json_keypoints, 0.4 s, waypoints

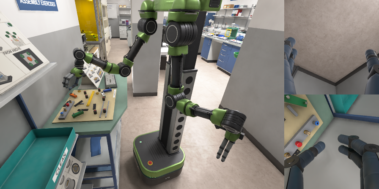R 698 -95 210, 60 47 -65, 43 49 76, 24, tips 0 -21 145, 12 20 146, -12 20 146. L -59 577 49, -4 6 -100, -95 -33 2, 126, tips 0 75 145, 12 -74 147, -12 -74 147. Base. Camera 532 863 649, -31 -80 -51, -94 35 2
{"right": {"points": [625.3, -151.3, 287.5, 688.5, -106.2, 193.4, 707.3, -84.6, 226.5], "thumb": [0.0, -21.0, 145.4], "index": [11.5, 19.9, 146.4], "middle": [-11.5, 19.9, 146.4]}, "left": {"points": [-53.9, 569.8, 169.0, -128.2, 553.0, 51.0, 9.9, 600.6, 47.7], "thumb": [0.0, 75.2, 145.4], "index": [11.5, -74.1, 146.5], "middle": [-11.5, -74.1, 146.5]}, "base": [0.0, 0.0, 0.000]}

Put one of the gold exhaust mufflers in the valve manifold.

{"right": {"points": [660.0, -200.5, 286.6, 697.7, -186.3, 171.4, 709.7, -147.1, 188.8], "thumb": [0.0, -21.4, 144.9], "index": [11.5, 20.4, 146.4], "middle": [-11.5, 20.4, 146.4]}, "left": {"points": [-54.0, 569.6, 169.0, -128.2, 552.8, 50.9, 9.9, 600.4, 47.7]}}
